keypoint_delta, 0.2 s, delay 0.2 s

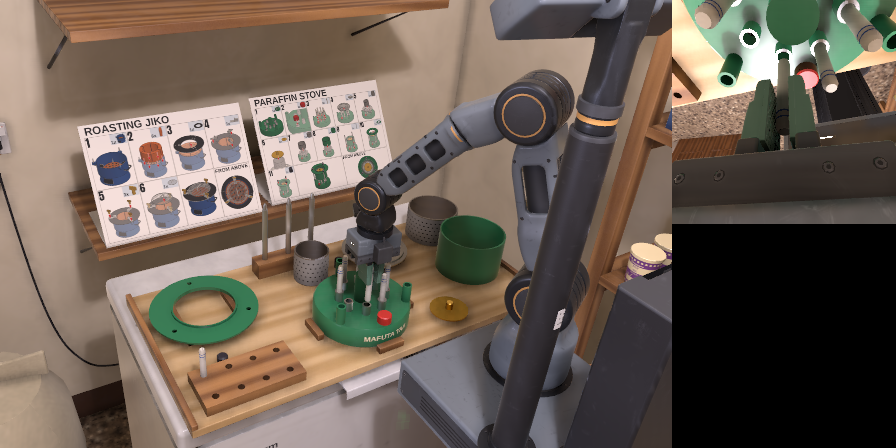R 108 759 1072, -1 100 0, 90 1 44, 11. Base. Camera 925, 3 52 86, 100 -5 0

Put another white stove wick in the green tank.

R498516499505501503497501499 B500500500
